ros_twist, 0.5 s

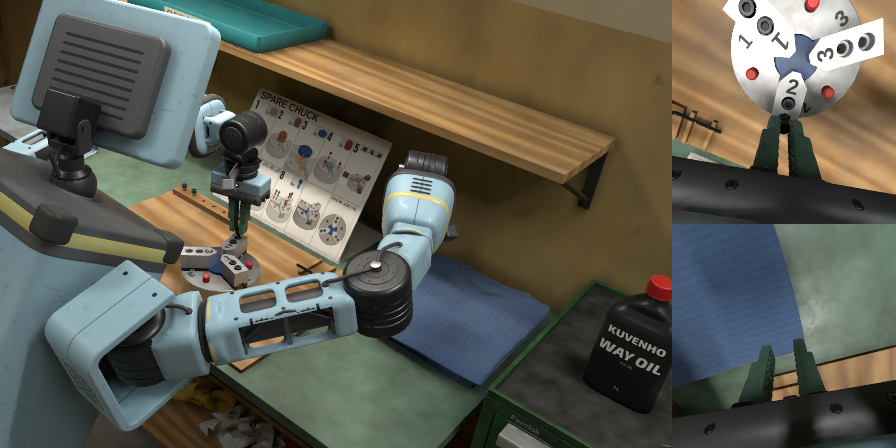R 600 -337 161, 0 -1 -100, -100 3 0, 22. L 496 10 137, 0 0 -100, -31 95 0, 11. Base. Camera -377 -901 893, 69 52 -50, 65 -75 11

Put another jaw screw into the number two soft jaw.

right_twist: {linear: {x: 0.000, y: 0.000, z: 0.000}, angular: {x: 0.00, y: 0.00, z: 0.00}}
right_gripper: {position: 0.022}
left_twist: {linear: {x: 0.000, y: 0.000, z: -0.016}, angular: {x: 0.00, y: 0.00, z: 0.00}}
left_gripper: {position: 0.000}
cmd_vel: {linear: {x: 0.000, y: 0.000}, angular: {z: 0.000}}
